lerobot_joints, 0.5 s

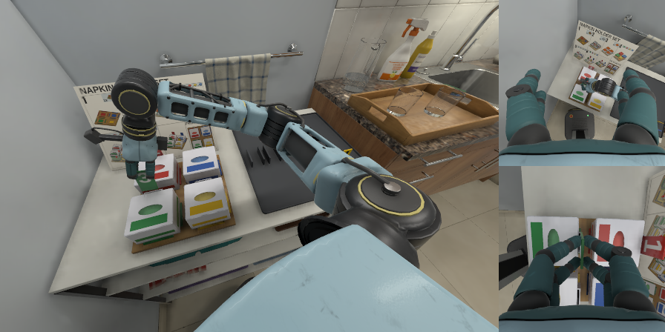R joints 77 28 -62 98 80 -91 88, 506 -23 161, 18 33 -93, 92 -39 4, 0, tips 19 -6 131, 19 8 131, -19 7 131, -19 -8 131. L joints 164 -4 -121 33 -41 100 -55, 445 31 610, 64 -7 -77, -4 -100 6, 112, tips 19 66 131, 19 -66 131, -19 -66 131, -19 66 131. Torso joints 608. Base. Head -41 49. Camera 112 -52 505, 49 -44 -75, -66 -75 0
{"right_j1.pos": 77.4, "right_j2.pos": 27.6, "right_j3.pos": -62.4, "right_j4.pos": 97.5, "right_j5.pos": 79.7, "right_j6.pos": -90.6, "right_j7.pos": 87.6, "right_grip.pos": 0, "right_thumb_x.pos": 18.6, "right_thumb_y.pos": -6.1, "right_thumb_z.pos": 130.9, "right_index_x.pos": 18.6, "right_index_y.pos": 8.4, "right_index_z.pos": 131.3, "right_middle_x.pos": -18.6, "right_middle_y.pos": 6.8, "right_middle_z.pos": 131.0, "right_ring_x.pos": -18.6, "right_ring_y.pos": -8.3, "right_ring_z.pos": 130.6, "left_j1.pos": 164.0, "left_j2.pos": -4.5, "left_j3.pos": -120.9, "left_j4.pos": 33.5, "left_j5.pos": -41.4, "left_j6.pos": 100.2, "left_j7.pos": -55.5, "left_grip.pos": 100, "left_thumb_x.pos": 18.6, "left_thumb_y.pos": 66.1, "left_thumb_z.pos": 131.0, "left_index_x.pos": 18.6, "left_index_y.pos": -66.1, "left_index_z.pos": 131.0, "left_middle_x.pos": -18.6, "left_middle_y.pos": -66.1, "left_middle_z.pos": 131.0, "left_ring_x.pos": -18.6, "left_ring_y.pos": 66.1, "left_ring_z.pos": 131.0, "t1.pos": 608.0, "forward.pos": 0.0, "left.pos": 0.0, "turn_left.pos": 0.0, "pan.pos": -41.3, "tilt.pos": 48.7}

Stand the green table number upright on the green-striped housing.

{"right_j1.pos": 76.3, "right_j2.pos": 28.1, "right_j3.pos": -62.9, "right_j4.pos": 99.5, "right_j5.pos": 78.8, "right_j6.pos": -89.9, "right_j7.pos": 88.7, "right_grip.pos": 0, "right_thumb_x.pos": 18.5, "right_thumb_y.pos": 5.6, "right_thumb_z.pos": 125.1, "right_index_x.pos": 18.6, "right_index_y.pos": -8.7, "right_index_z.pos": 122.4, "right_middle_x.pos": -18.6, "right_middle_y.pos": -7.7, "right_middle_z.pos": 124.2, "right_ring_x.pos": -18.6, "right_ring_y.pos": 3.8, "right_ring_z.pos": 125.4, "left_j1.pos": 164.0, "left_j2.pos": -4.5, "left_j3.pos": -120.9, "left_j4.pos": 33.4, "left_j5.pos": -41.4, "left_j6.pos": 100.2, "left_j7.pos": -55.5, "left_grip.pos": 100, "left_thumb_x.pos": 18.6, "left_thumb_y.pos": 66.1, "left_thumb_z.pos": 131.0, "left_index_x.pos": 18.6, "left_index_y.pos": -66.1, "left_index_z.pos": 131.0, "left_middle_x.pos": -18.6, "left_middle_y.pos": -66.1, "left_middle_z.pos": 131.0, "left_ring_x.pos": -18.6, "left_ring_y.pos": 66.1, "left_ring_z.pos": 131.0, "t1.pos": 608.0, "forward.pos": 0.0, "left.pos": -0.2, "turn_left.pos": 0.0, "pan.pos": -41.3, "tilt.pos": 48.7}
